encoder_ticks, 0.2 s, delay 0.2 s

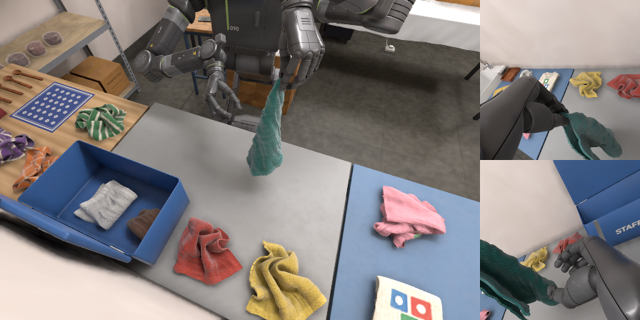R joints 58 24 -67 125 2 -77 137, 485 59 1014, 43 82 -38, 88 -47 0, 31, tips 15 24 124, 21 70 125, 4 70 125, -13 70 122, -28 72 109. L joints 117 39 -79 96 68 -103 86, 542 200 1188, 16 -10 -98, -83 -55 -8, 0, tips 14 -40 126, 20 -53 126, 4 -51 126, -13 -47 122, -28 -49 109. Torso joints 262. Base. Camera 969 207 1514, -53 -14 -84, -25 97 0
2712,2320,1281,3470,2067,1173,3607,31,15,24,124,21,70,125,4,70,125,-13,70,122,-28,72,109,3377,2490,1148,3144,2822,874,3028,0,14,-40,126,20,-53,126,4,-51,126,-13,-47,122,-28,-49,109,262,0,0,2048

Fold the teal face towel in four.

2717,2224,1258,3457,1997,1014,3630,31,16,24,124,21,69,125,4,70,125,-13,71,121,-28,72,109,3442,2445,1047,3104,2849,853,3143,0,18,-69,115,19,-35,119,5,-42,122,-13,-48,122,-28,-49,109,261,0,0,2048
